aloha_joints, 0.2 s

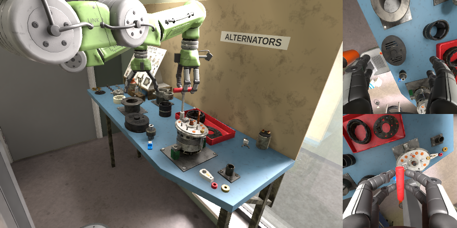R joints -19 1 81 20 135 127 -97, 536 -42 262, 0 -1 -100, -32 -95 1, 18, tips 18 -16 145, 18 18 145, -18 18 146, -18 -16 146. L joints 4 -8 42 77 121 147 -83, 480 226 194, 0 0 -100, 94 -34 0, 126, tips 18 73 147, 18 -74 147, -18 -74 147, -18 74 147. Torso joints 843. Base. Camera 64 -592 500, 54 73 -43, 82 -58 4
[0.071, -0.132, 0.737, 1.352, 2.106, 2.563, -1.454, 1.00, 0.018, 0.073, 0.147, 0.018, -0.074, 0.147, -0.018, -0.074, 0.147, -0.018, 0.074, 0.147, -0.332, 0.012, 1.406, 0.348, 2.354, 2.210, -1.699, 0.15, 0.018, -0.016, 0.145, 0.018, 0.018, 0.145, -0.018, 0.018, 0.146, -0.018, -0.016, 0.146, 0.843, 0.000, 0.000, 0.000]

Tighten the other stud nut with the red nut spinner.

[0.071, -0.133, 0.738, 1.353, 2.106, 2.564, -1.455, 1.00, 0.018, 0.074, 0.147, 0.018, -0.074, 0.147, -0.018, -0.073, 0.147, -0.018, 0.074, 0.147, -0.344, -0.037, 1.422, 0.406, 2.330, 2.247, -1.517, 0.16, 0.018, -0.018, 0.145, 0.018, 0.019, 0.145, -0.018, 0.019, 0.146, -0.018, -0.018, 0.145, 0.843, 0.000, 0.000, 0.000]
